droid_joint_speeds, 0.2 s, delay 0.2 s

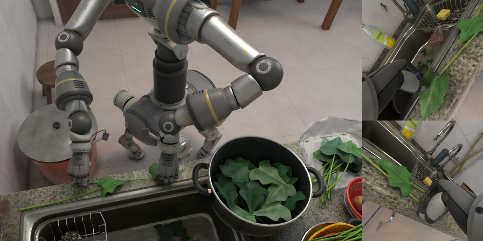R joints 86 -11 -98 50 -135 29 -141, 672 258 -1, 15 16 -98, 67 71 22, 0, tips 14 31 90, 16 43 92, 6 38 53, -8 34 48, -18 34 43. L joints -46 93 34 121 38 -62 92, 483 431 28, -11 -2 -99, -77 -63 10, 0, tips 14 -32 106, 19 -42 106, 4 -41 107, -11 -39 103, -23 -39 92. Torso joints 196. Camera 867 809 951, -49 -42 -76, -69 72 5

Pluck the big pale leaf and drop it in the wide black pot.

[0.00, 0.00, 0.00, 0.00, 0.00, 0.00, 0.00, 1.00, 0.000, 0.000, 0.000, 0.000, 0.000, 0.000, 0.000, 0.000, 0.000, -0.005, 0.003, -0.003, 0.000, 0.000, 0.000, 0.20, -0.30, 0.20, 0.21, 0.17, -0.34, -0.37, 1.00, 0.000, -0.006, -0.004, 0.000, 0.000, 0.000, 0.000, 0.000, 0.000, 0.000, 0.000, 0.000, 0.000, 0.000, 0.000, 0.000]
